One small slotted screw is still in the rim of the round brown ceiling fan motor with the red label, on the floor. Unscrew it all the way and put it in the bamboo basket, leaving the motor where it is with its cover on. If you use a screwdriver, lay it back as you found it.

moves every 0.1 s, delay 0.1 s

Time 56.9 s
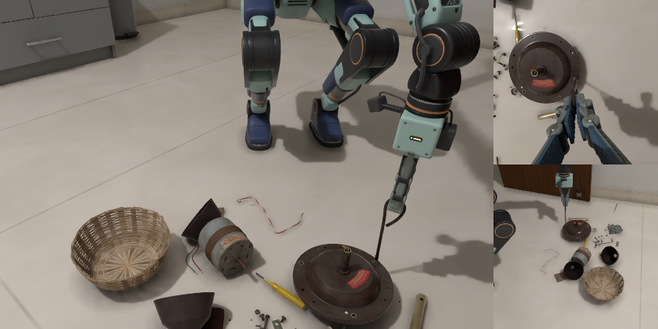C532 R570603394497600502548500588004e547466445

hold
R501501502
hold
R500501500
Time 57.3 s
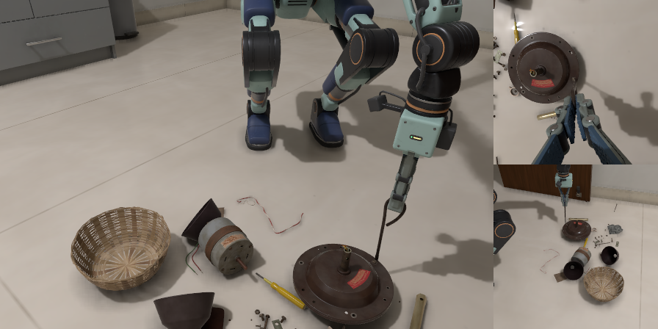C532 R570603395497600502548500588004e548466445

R499501498
R498501497
R498501497
R499502498
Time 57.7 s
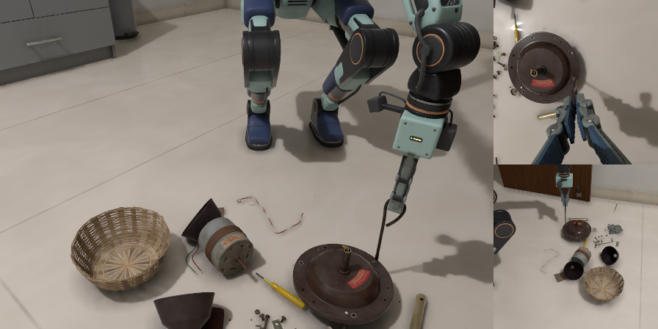C532 R570603394497600503548499588004e547466445

R499503499
hold
hold
R500498501
R500494502499501501500
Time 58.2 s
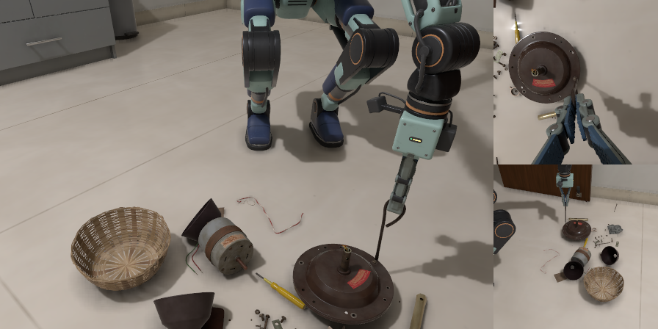C532 R569603394497600503548499588004e547467445

R500494500499504501500
R499497498500506500500
R500501499
hold
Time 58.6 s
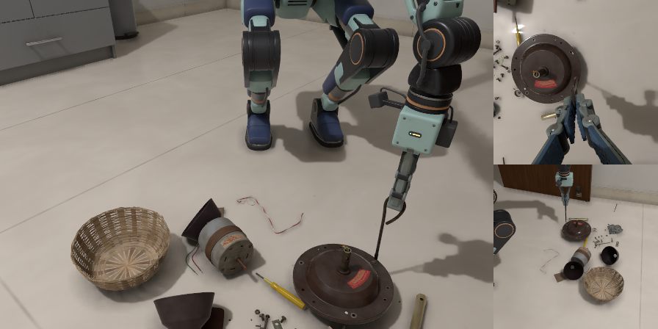C532 R569601394497600502552500585004e548464445

R500501500500501500500
hold
R500500500500500500500
hold
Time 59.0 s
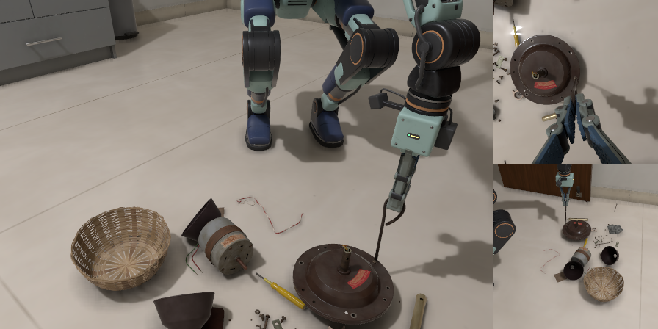C532 R569602394497600502554500584004e547465445

hold
R500501499
hold
R501501500
hold
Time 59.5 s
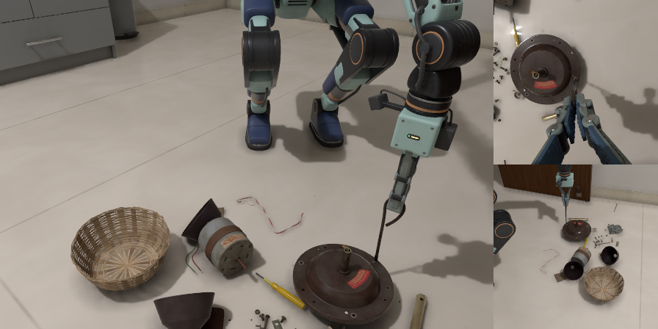C532 R569602394497600502554500584004e547466445

R500501499
hold
R499500499
R499500499
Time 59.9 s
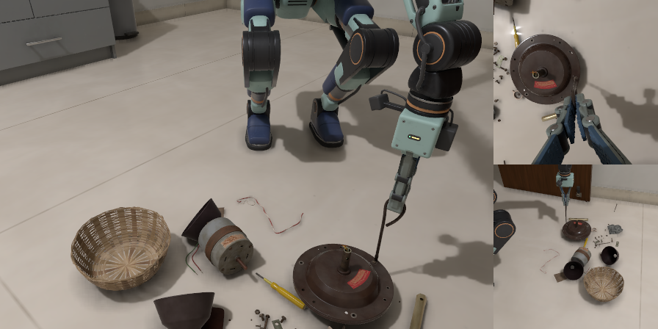C532 R569602394497600502554500584004e548466445

R499501498
hold
hold
R500500501
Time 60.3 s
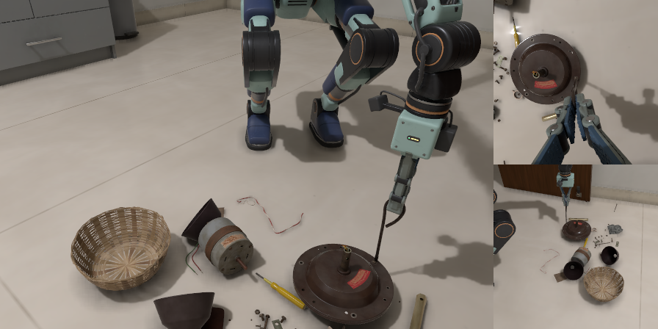C532 R569602393497600503554499584004e547467445

hold
R501501501
hold
R501502500
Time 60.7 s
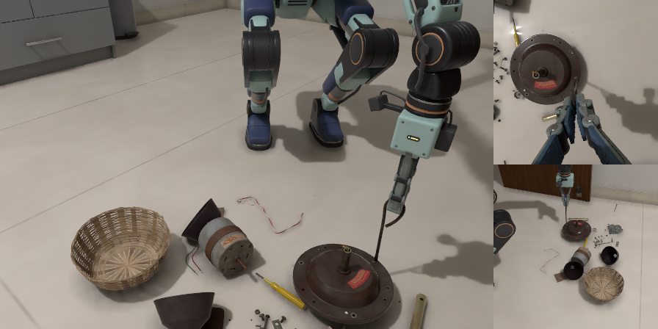C532 R569602393497600502554500584004e547466445

R500502500
hold
hold
R500502501499495500500
R500502502499490500500
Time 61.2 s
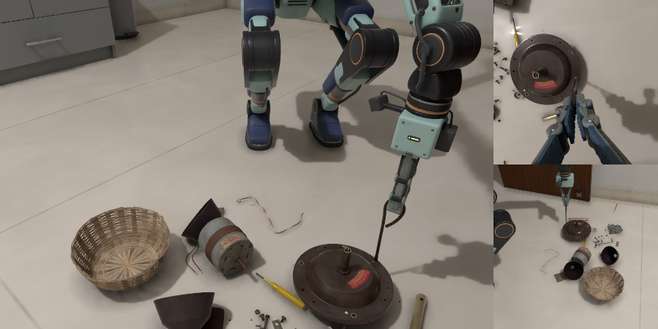C532 R569603393497600502554500584004e548466445

R497502503498488497500
R493502505498487494500
R487503507496489490500
R483504508494493487500
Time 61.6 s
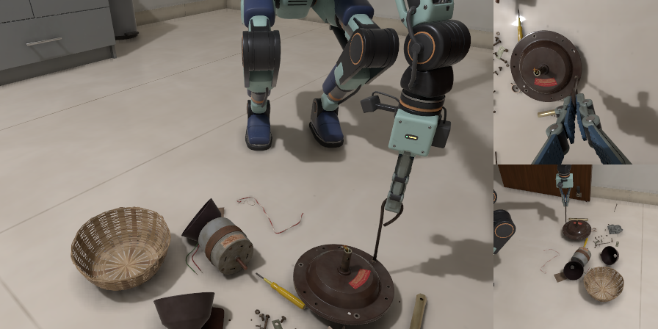C532 R568602394500600500542500591005e544464445

R480506509494495486500
R480507509495495486500
R480509509495495486500
R481511509496495486500
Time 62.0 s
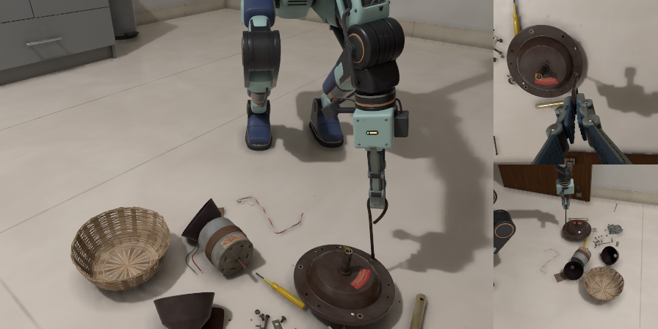C532 R560603397521597491537500593005e521462447

R482512508496495487500
R482514508495495487500
R483515507494495486500
R484516506494495486500
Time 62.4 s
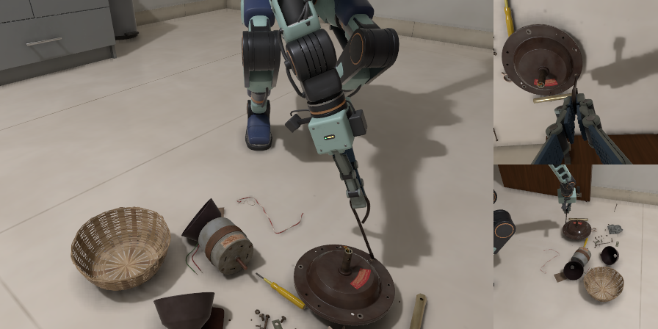C532 R552605400541590486534499594005e495474459

R485517505494495486500
R487518503495495486500
R493514499496492492500
R499511495497488498500e519520494
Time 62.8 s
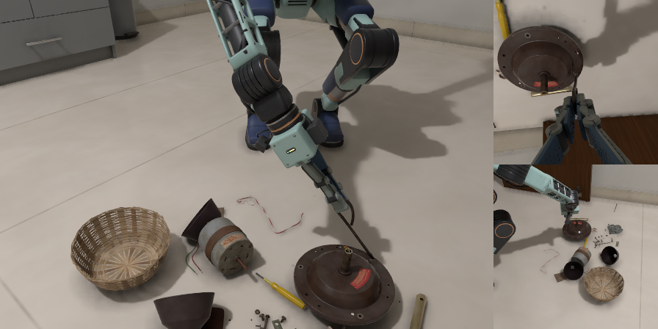C532 R544609401560578483530498595005e482494476

R503508492498487501500e526509482
R504506492499488501500e527507481
R507504493499489502500e525503481
R509503493498490504500e522499481
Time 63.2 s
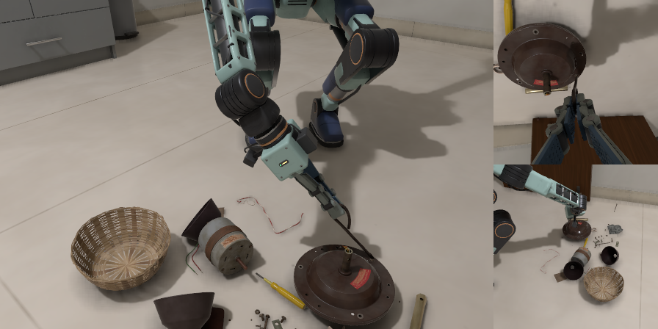C532 R542610399564577491516498599005e490499472

R508503496498492503500e516500489
hold
hold
hold
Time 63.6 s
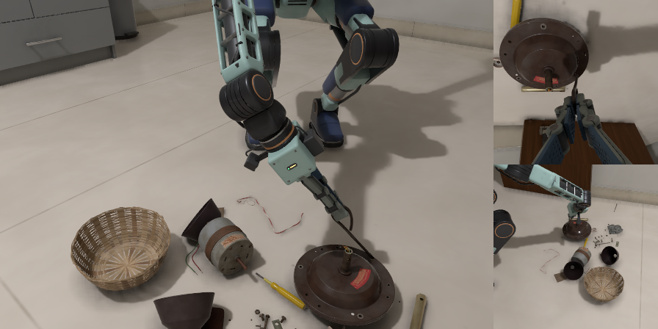C532 R543609397561579496507499600005e496498467

R505504501
R504503501
R503502501
R503502500
R502502497499496500500
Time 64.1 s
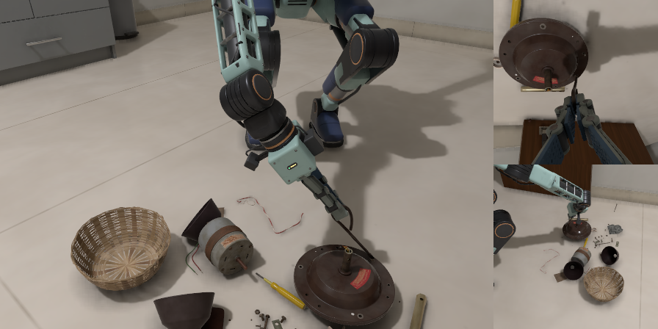C532 R543609397561579496507499600004e496498467

R502502495499493500500
R503502493498492500500
R503501493498492500500
R504501493498491501500
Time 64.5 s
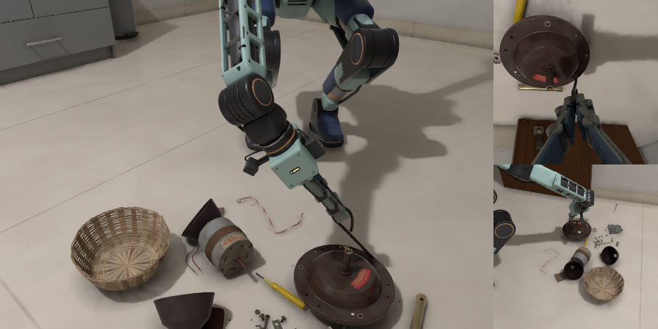C532 R543609395561579502499499600004e502500465

R504500494498492502500
R504500496498495501500
hold
hold
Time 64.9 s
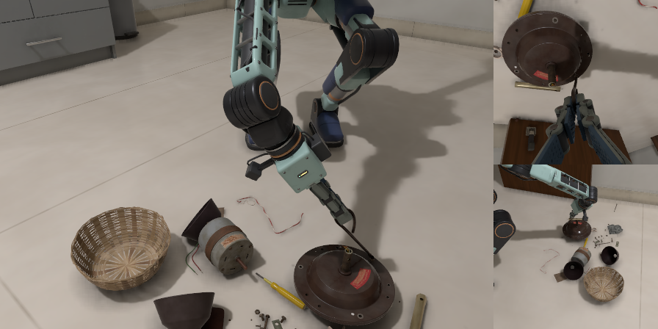C532 R544609393560580506491499600004e513504461

R506499497498495503500
R510497495498491506500
R512496494498488507500
R513496495497487508500
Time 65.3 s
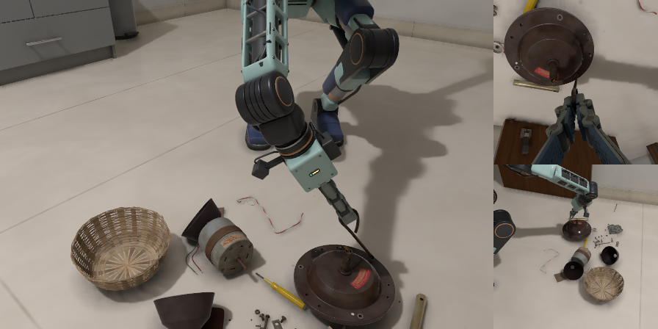C532 R546608392554583510484499599004e516502459

R516495496496486510500
R517495498495485511500
R518496501495484511500
R519496503494483511500
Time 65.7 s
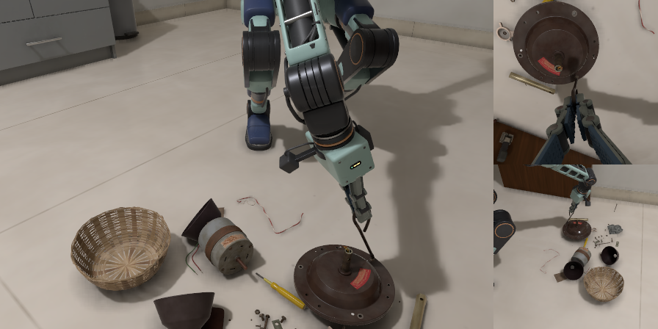C532 R553605390537592515464500593004e520494454

R520497506493483512500
R521497510492482512500
R520499513492480512500
R519500515492478511500e517472492
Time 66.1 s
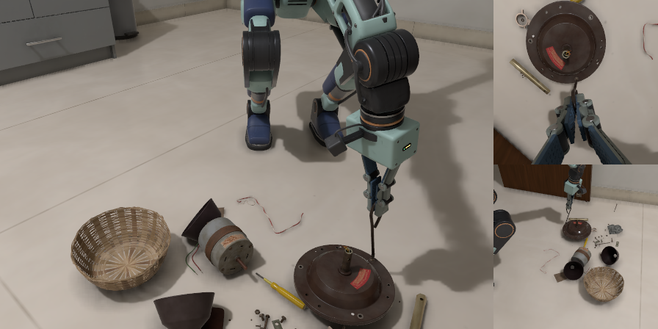C532 R561603393515598510441501580004e523480449

R515502516492475509500e516477494
R511503516493473507500
R505504514495470504500
R501504511497470502500
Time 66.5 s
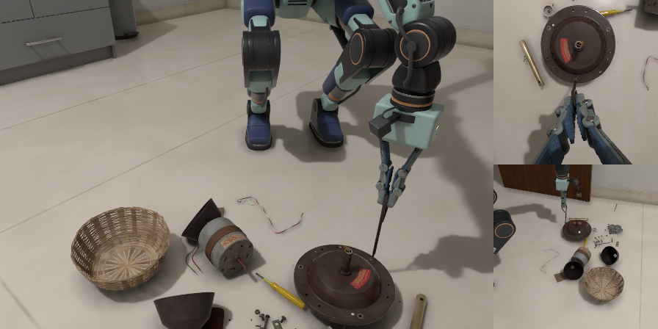C532 R567602399499600498415500552004e531467446

R499504507499481501500
R500504504501493500500
hold
hold
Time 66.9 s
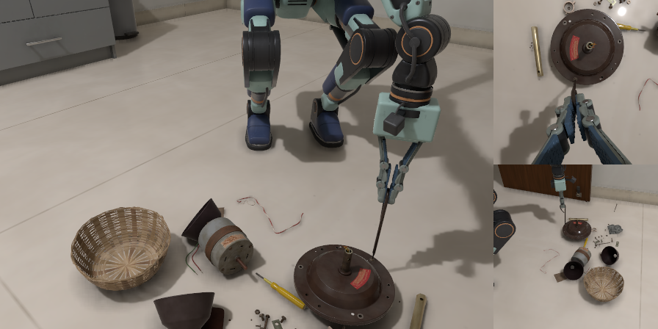C532 R567602400499600495405500531004e531464445

R500500502
R500496502502504500500
R501494499501522500500
R503494496500542500500
